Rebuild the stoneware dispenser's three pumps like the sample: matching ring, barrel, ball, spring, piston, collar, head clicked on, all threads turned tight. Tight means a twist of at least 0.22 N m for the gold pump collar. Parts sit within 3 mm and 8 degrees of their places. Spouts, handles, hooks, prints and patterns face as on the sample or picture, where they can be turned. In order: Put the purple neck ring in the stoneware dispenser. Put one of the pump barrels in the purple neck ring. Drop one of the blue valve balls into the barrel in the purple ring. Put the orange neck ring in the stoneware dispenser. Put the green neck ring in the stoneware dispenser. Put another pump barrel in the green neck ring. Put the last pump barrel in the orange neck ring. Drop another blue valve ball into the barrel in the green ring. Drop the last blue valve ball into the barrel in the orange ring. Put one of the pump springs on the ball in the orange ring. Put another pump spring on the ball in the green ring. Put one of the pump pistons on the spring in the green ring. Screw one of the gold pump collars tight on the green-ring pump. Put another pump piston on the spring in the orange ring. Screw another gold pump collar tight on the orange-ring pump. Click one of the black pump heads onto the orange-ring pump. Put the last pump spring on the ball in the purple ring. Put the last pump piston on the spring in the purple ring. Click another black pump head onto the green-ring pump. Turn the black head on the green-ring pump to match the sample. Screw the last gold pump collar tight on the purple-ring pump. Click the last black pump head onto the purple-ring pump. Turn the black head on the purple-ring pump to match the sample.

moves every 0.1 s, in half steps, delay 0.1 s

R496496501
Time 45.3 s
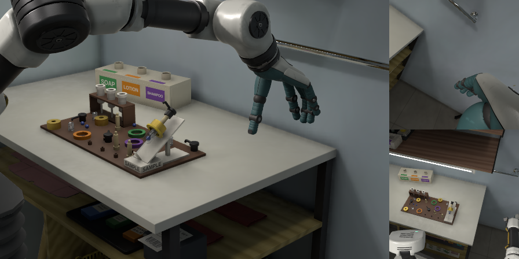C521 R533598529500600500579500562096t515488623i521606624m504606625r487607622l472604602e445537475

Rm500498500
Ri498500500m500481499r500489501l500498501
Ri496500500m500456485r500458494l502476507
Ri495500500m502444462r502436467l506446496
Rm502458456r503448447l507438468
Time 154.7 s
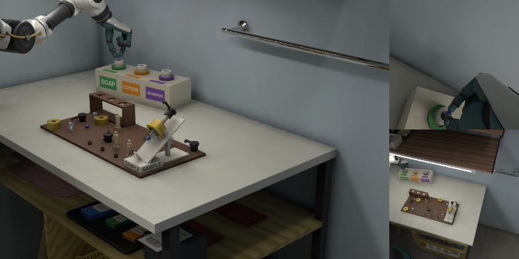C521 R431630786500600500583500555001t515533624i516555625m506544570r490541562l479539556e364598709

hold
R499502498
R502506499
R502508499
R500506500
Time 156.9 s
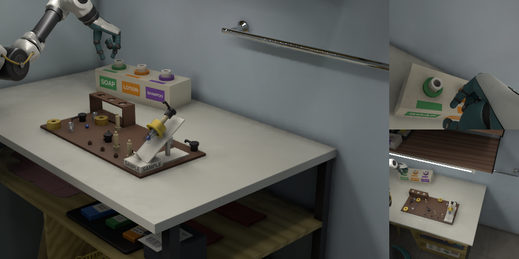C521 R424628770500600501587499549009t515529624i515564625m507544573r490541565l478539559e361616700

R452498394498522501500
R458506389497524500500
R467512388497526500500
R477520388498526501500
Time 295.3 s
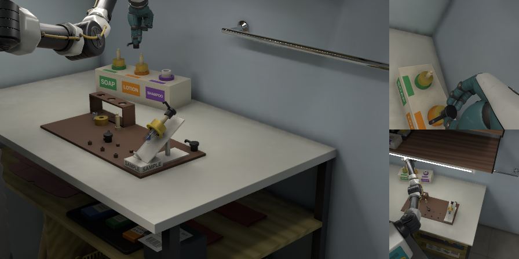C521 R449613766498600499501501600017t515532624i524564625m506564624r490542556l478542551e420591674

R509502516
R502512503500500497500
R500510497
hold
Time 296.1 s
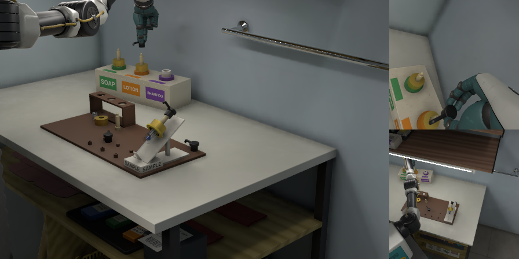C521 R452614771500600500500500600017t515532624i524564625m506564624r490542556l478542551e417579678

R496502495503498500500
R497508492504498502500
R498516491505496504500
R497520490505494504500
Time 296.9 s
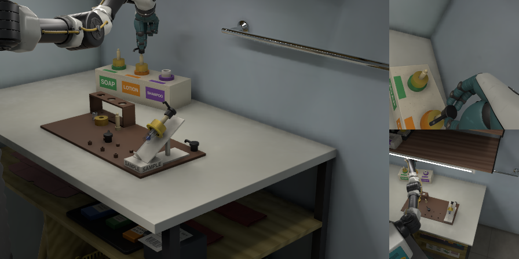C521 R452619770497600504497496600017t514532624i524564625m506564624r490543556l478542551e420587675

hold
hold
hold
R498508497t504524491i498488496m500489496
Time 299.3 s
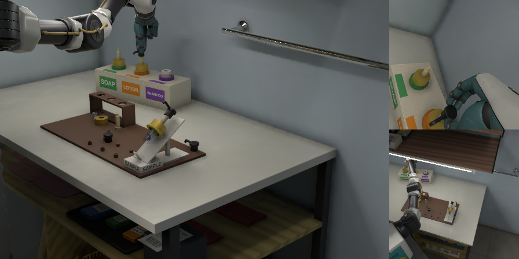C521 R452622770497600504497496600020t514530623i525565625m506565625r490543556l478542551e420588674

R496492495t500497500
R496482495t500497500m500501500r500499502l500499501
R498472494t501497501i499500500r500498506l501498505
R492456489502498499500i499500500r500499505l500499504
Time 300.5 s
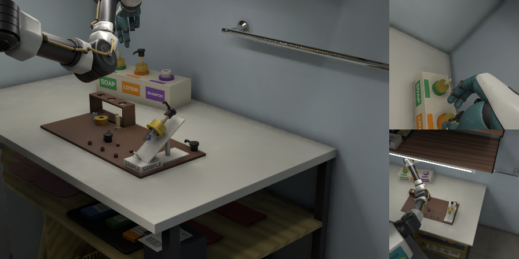C521 R440613758503599511471491595029t515525624i524569625m506569625r490541564l478540558e429604663

R452504451507464492500r500499501
R450506450507464490500r500499501l501499501
R452506448508464491500
R449508448507466492500
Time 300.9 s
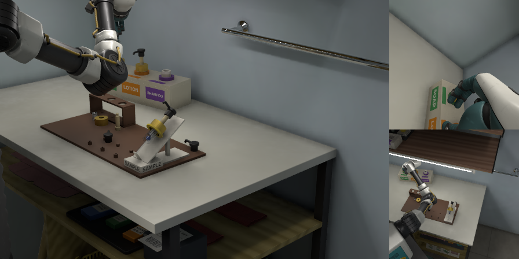C521 R431615749507598517449488585029t515525624i524569625m506569625r490540565l478539559e436609653

R449506448507468492500
R457504455505476494500
R469502468503484498500
R483500483
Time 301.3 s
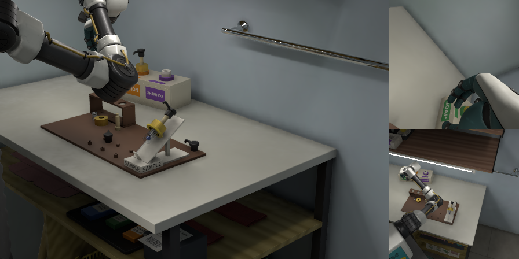C521 R422616740508597524431488572029t515525624i524569625m506569625r490540566l479539560e444610644

R491498492500496500500
hold
R499496498
hold
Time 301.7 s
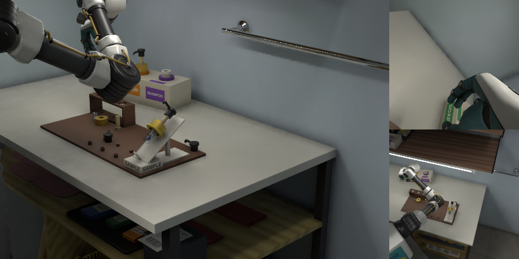C521 R420617738507597524429488569029t515525624i524569625m506569625r490540566l479539560e446610642

B501500498
B504503487
B510507469
B516510450
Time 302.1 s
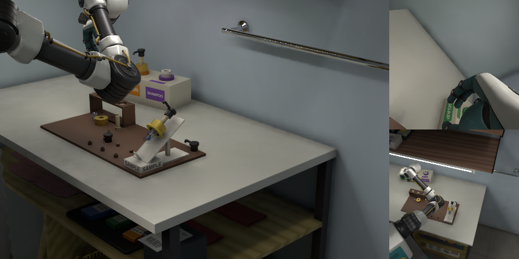C521 R423617737508597524430488571029t515525624i524569625m506569625r490540566l479539560e446610641

B520512441
B521512438
B518511445
B513508459
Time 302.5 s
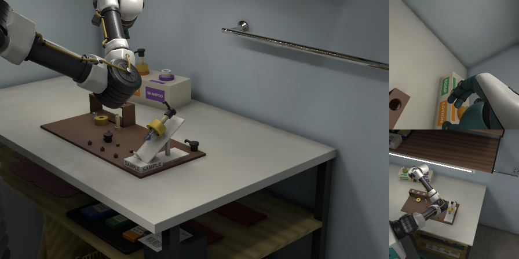C521 R440617729512597523443488581029t515525624i524569625m506569625r490540566l479539560e447610631

B507505478
hold
hold
hold
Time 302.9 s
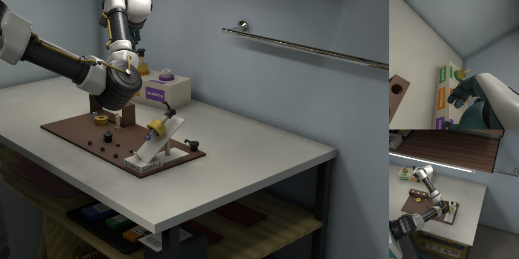C521 R447617726513597522448488584029t515525624i524569625m506569625r490540566l479539560e448610625

hold
hold
R488502494502496499500t500505500i500495500m500495500
R477510485502490496500
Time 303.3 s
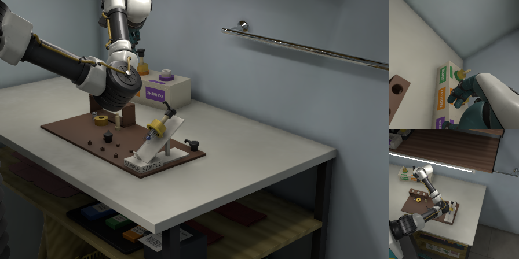C521 R446617726513597522447488584029t515525624i524569625m506569625r490540566l479539560e448610626

R461522474502480493500t500505500i500494500m500495500
R449530468506470491500t501505499i500498499m500498499l500500499
R444536464506464488500t501513496i499494498m500495498r500501498l500501498
R445536466506462488500t500503499i500498499m500498499r500501500l500500499
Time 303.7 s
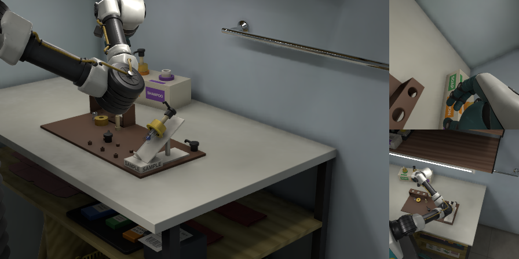C521 R439622721514595527435489575016t515531624i524563625m506563625r490540566l479539560e450610620

R446534468506462488500t501508498i499495499m500496499r500500498l500501498
R450532470506462488500t501510496i499494498m500494498r500500497l501500497
R450532470508462487500t501510497i499494499m500495499
R450536470506460488500t499490503i501505502m500504502r500500502l500500502
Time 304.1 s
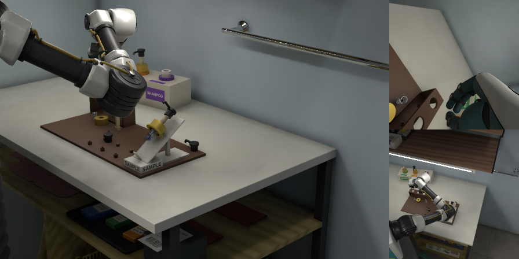C521 R429629715515593535417493555000t516543620i523556623m506557623r490541563l479539557e452609612

R454548472506460488500r500499503
R463560477506464488500r500500502
R477570485506470491500r500500501
R488568491502480493500r500500501
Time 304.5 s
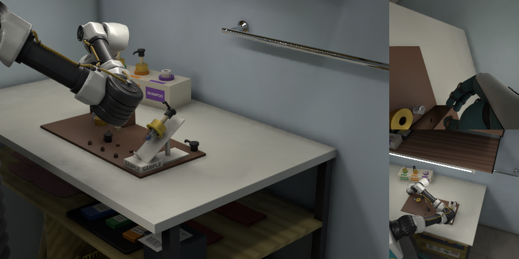C521 R421638711513590542406498534015t515532624i524562625m506562625r490540565l478539559e450613609

R495554496500490497500
R497536500
R499516498
R499504498
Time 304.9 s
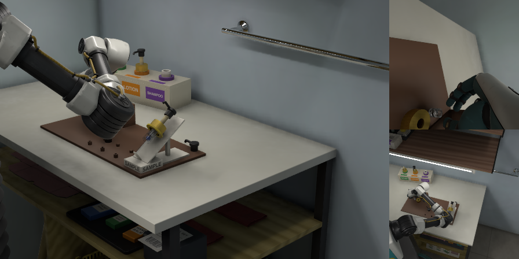C521 R420650710511589544403500525017t515531624i524563625m506562625r490540566l478539559e444621608

hold
hold
R499500498
R500506497
R502516496
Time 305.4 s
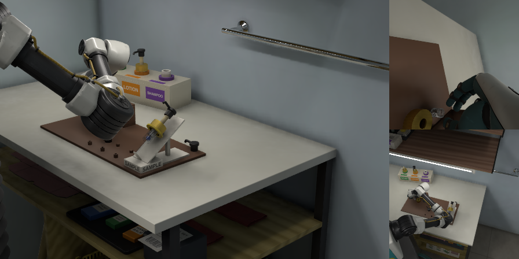C521 R420651709511589544403500525017t515530624i524563625m506562625r490540566l478539559e444621607

R502522496
R500520497
R499514498500500497500
hold
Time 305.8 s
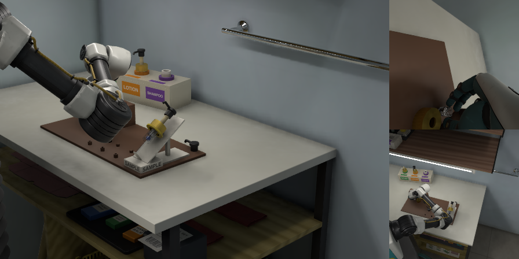C521 R421655709511589544403500525017t515530624i524563625m506562625r490540566l478540559e443622606

hold
R497496500
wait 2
Rt500505500i500495500m500495500
hold
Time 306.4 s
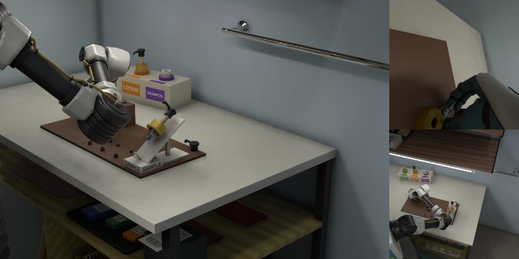C521 R421656709512589544403501525017t515531624i524562625m506562625r490540566l478540559e442624606

Rt500505500i500494500m500495500
Rt500500499i500499500
Rt501506498i499497499
Rt501511497i499496498m500497498r500501498l501500498
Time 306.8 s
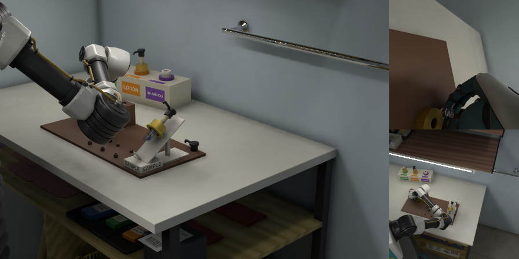C521 R421656709512589544403501525011t515532625i524559626m506558626r490540566l478539559e442624606

Rt502514496i499494497m500496497r500500497
Ri499494498l501500497
R497490500i499493498m499495498r500500497
R497478500r500500497l500500498
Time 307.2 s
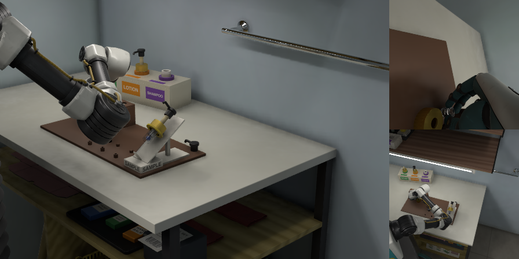C521 R421656709512589544403501525008t515535624i524559625m507558625r490540563l479540557e442624606

R497456500t501511497i498493498r500500497l500500498
R499432498
R501414502500506500500r500500497l500501498
R507404510500520500500
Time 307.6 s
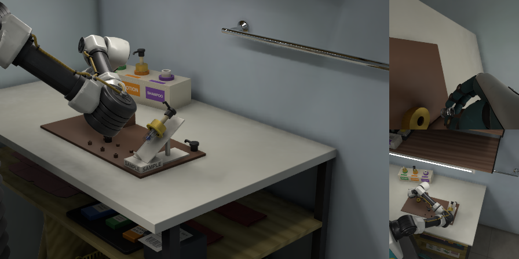C521 R421647709513589544403501526008t514535624i524559626m506558625r490540560l479540555e446619607

R518410521501532502500r500501497l500501498
R531434532501538502500
R541456542500540500500
R546474546500540500500r499501499l500501498
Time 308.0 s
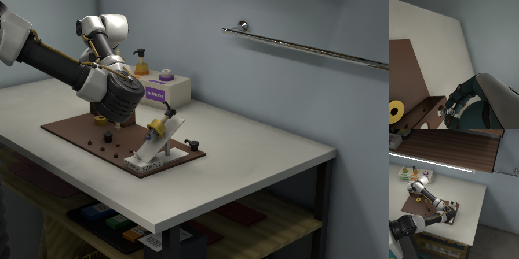C521 R426632714521589541411500546008t514535624i524559626m505558625r490541557l478541552e451611610

R546482546500540500500
R545486544500542500500
R542486543500542497500i499492497r500502499
R541486542500540497500
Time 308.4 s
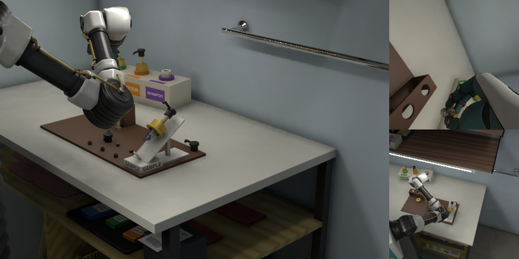C521 R436628723530589533427500568008t514535624i524559626m505558625r490541556l478542551e443619620

R543486541500540497500
R541486539500540497500
R541486539500540497500
R541484539502540499500
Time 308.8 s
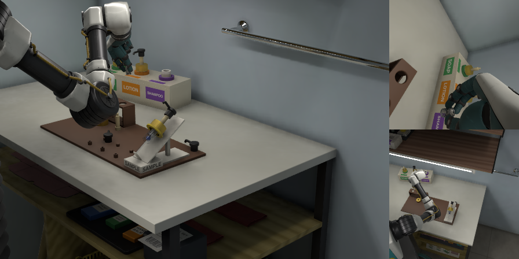C521 R445626731539589523448500586008t514535624i524558625m505558625r490543556l478542550e433624633

R543484541500542500500
R543484541499542498500
R545486544500540497500
R546484546500540497500
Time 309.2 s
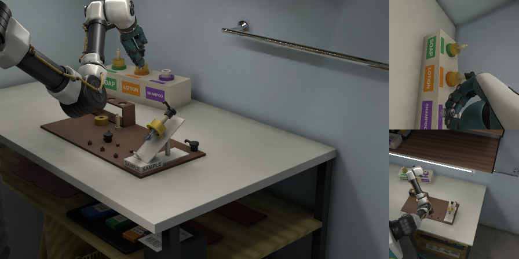C521 R453624737543590513471500596008t514535624i524558625m505558625r490543556l478542550e424623646

R550484548500540497500
R555480551500542497500t503511497
R555482551500538497500
R553484548500532497500
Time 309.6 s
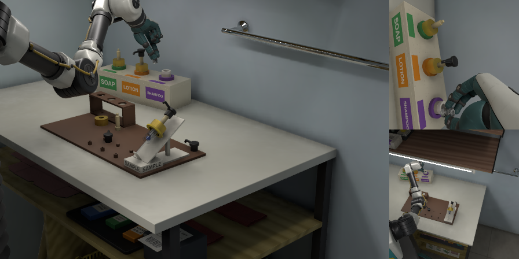C521 R463622747545589500499501600008t514535624i524558625m505558625r490543556l478542550e417615659

R542494536500522497500
R524506519
R508514507
hold
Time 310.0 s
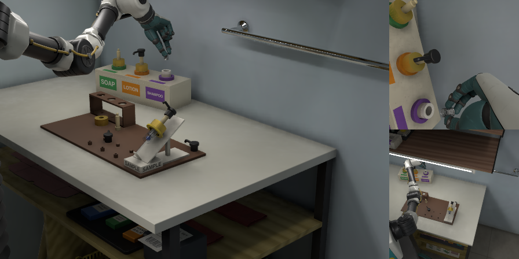C521 R472621754545589492515501599008t514535624i524558625m505557625r490543556l478542550e414603668

hold
R498496497
hold
hold
R500502497502500506500
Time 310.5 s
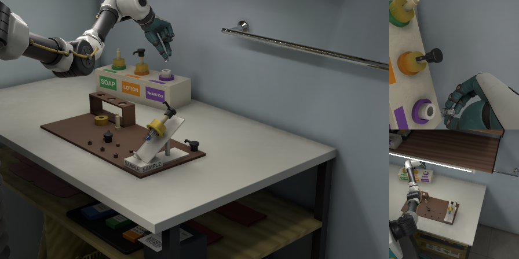C521 R472623755545589493515501599008t514535624i524558625m505557625r490543556l478542550e414604668

R502510499502500513500
R504518499501500522500
R504522499502500526500
R503522498503500520500
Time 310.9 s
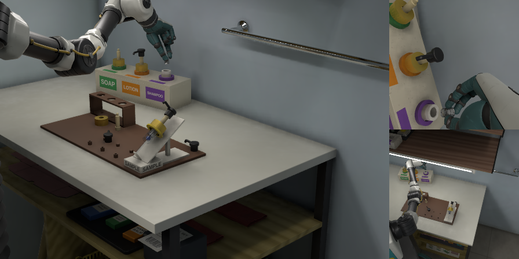C521 R473625755538592493515501599008t515535624i524558625m505557625r490543556l478542550e415603668

R500520497503500510500
R498516497
R498512497
R498508497
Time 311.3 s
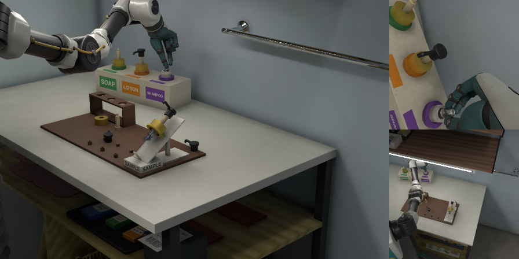C521 R473630755529596494515502599008t514535624i524558625m505557625r490543556l478542550e418601667

R498506497498500501500
Rt503512496m501498499
hold
hold
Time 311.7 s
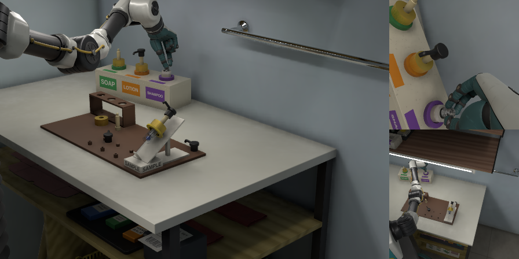C521 R473630755529596494515501599008t515534625i524558625m506556624r490543556l478542550e418601667

R498496497
R498486497
R499470498
R499454498
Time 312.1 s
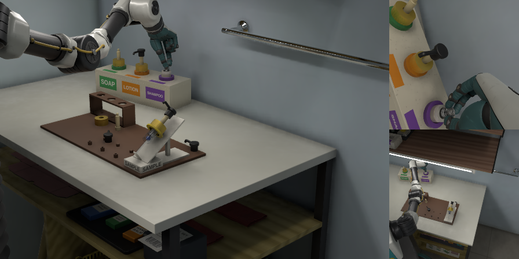C521 R473630755528596494515502599008t515534624i524558625m507557624r490543556l478542550e418601668

R498454497
R496466495
R496480495
hold
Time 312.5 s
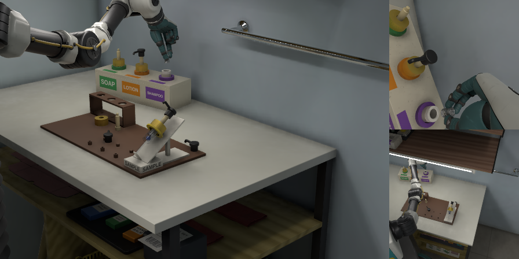C521 R473624755529596494515502599008t515534624i524558625m507557625r490543556l478542550e418598669

hold
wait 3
R496496495
hold
hold
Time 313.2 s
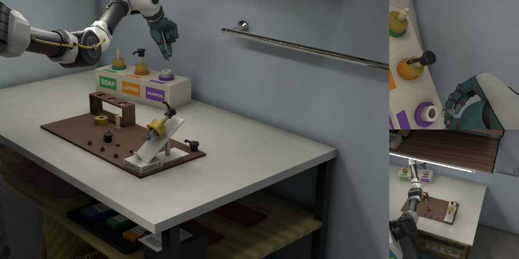C521 R473622755529596494515502599008t515534624i524558625m507557625r490543556l478542550e418598669

hold
R498502497500500503500
R499510496499500508500
R502520496497500517500
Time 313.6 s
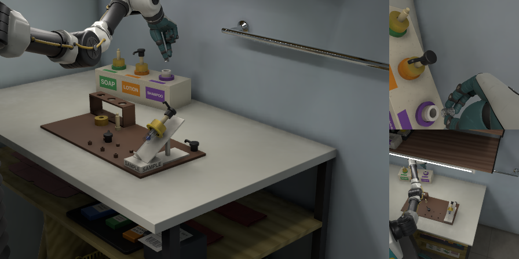C521 R473623755528596494515502599008t515534624i524558625m507557625r490543556l478542550e418598669

R503526498495500521500
R500524497496500515500
R496520498
R495516496501500502500
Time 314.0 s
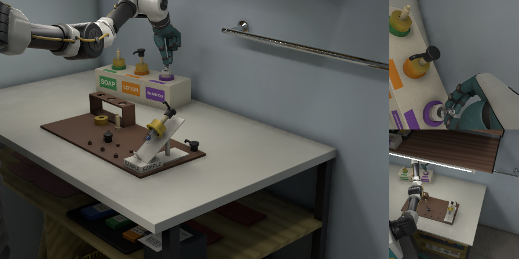C521 R473629754517598491514507599008t515534624i524558625m507557625r490543556l478542550e420593670

R496512498
R498506497
hold
hold
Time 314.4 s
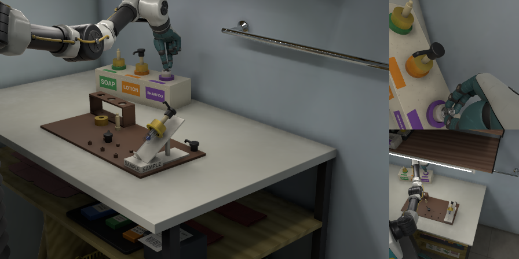C521 R473632755516598492514506599008t515534624i524558625m507557625r490543556l478542550e420594669

Rt502509497i498494498m500498499
Rt501503499i499498499m500499500
Rt500499500i500501500m500501500
Rt500497500i500503500m500503500
Rt500495500i500505500m500505500
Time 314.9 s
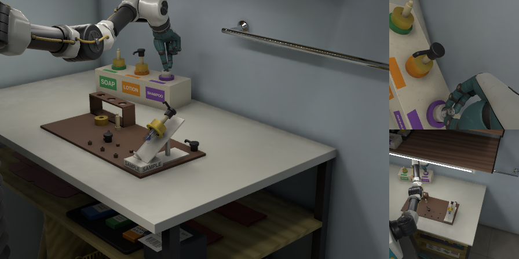C521 R473632755516598492514506599010t515534624i524559625m507558625r490543556l478542550e420594669

Rt500491500i500510500m500511500r500498504l500498504
Rt500493500i500507500m500508500r500499504l500499503
Rt500496500r500498507l501498506
Rl501499503
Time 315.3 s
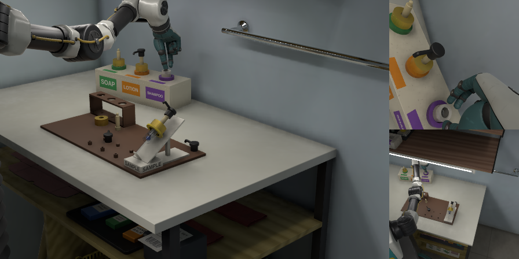C521 R473632755516598492514506599026t515526624i524568625m507567625r490541559l478540553e420594669

Rm500500501r500500504l500500502
R496494495r500500502l500500502
R496484495r500500502
R497474492
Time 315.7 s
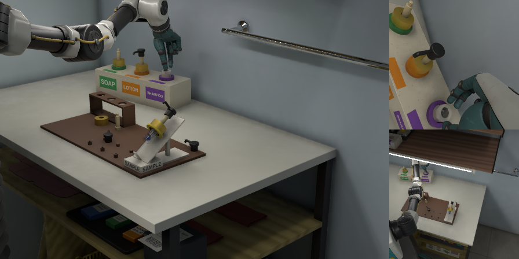C521 R473631755516598492514506599028t515525624i524568625m507568625r490541564l478540557e420594669

R491470482500498500500r500500502l500500502
R483478467500494500500
R475486449498482501500
R471492437498470504500l501500501
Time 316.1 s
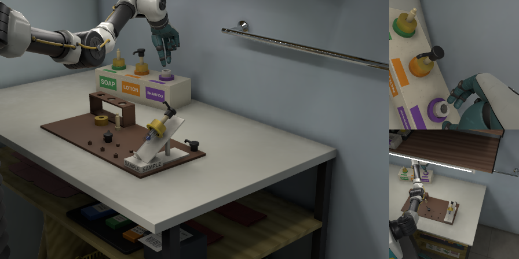C521 R471627751517598492512506599028t515525624i524568625m507568626r490541566l478539559e421598667

R468496434498462504500
R469496438498460507500
R470496443498460507500
R472498446498460507500
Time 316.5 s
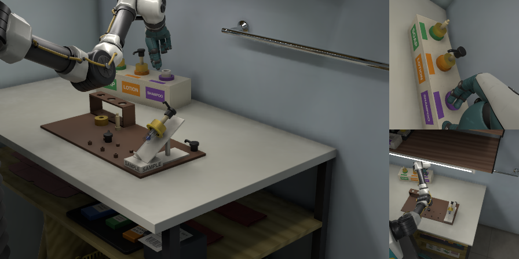C521 R466627739516599495487507599028t515525624i524568625m507568626r490541566l479539560e428609655

R475500449498460504500
R474500452496460505500
R476500453498460507500
R476502453498460507500
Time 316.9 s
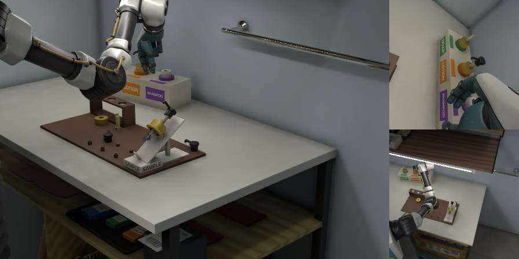C521 R461627729514599497460508591028t515525624i524568625m507568626r490541566l479539560e436611645

R478504454499462506500
R480504455499462506500
R480506455499462506500
R478506457498462507500
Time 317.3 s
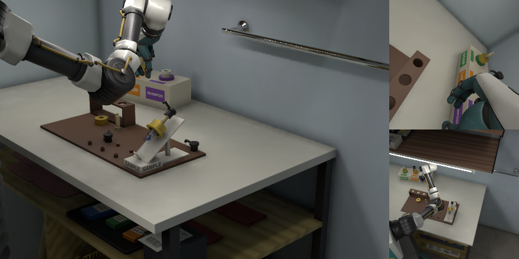C521 R457629721511599500437507578028t515525624i524568625m507568626r490541566l479539560e443610636

R478508457496462505500
R478506457498460504500
R478508457498460504500
R480510455499462506500
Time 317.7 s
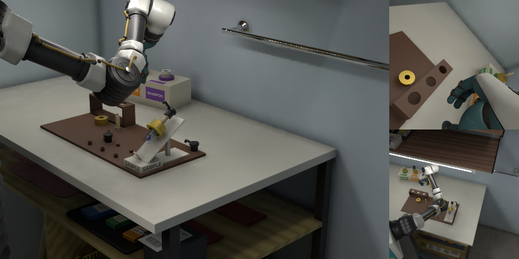C521 R453631713508600501419506558028t515525624i524568625m507568626r490541566l479539560e447608630

R478512454498462507500
R478514454498462504500
R476516453498460504500
R476516453498462504500
